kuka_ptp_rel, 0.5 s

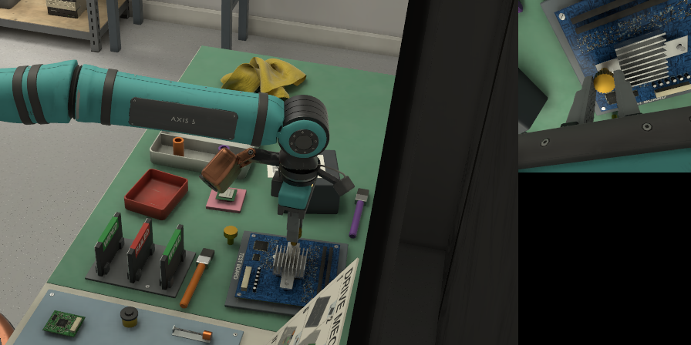R joints -16 21 76 0 82 -167, 840 223 68, 0 0 -100, 5 -100 0, 23. Camera 1079 -896 1056, -21 77 -60, 96 29 3

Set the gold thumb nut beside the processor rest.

PTP_REL {A1 -2.26, A2 -5.04, A3 5.31, A4 0.37, A5 -0.32, A6 34.82}
GRIP(0.0)
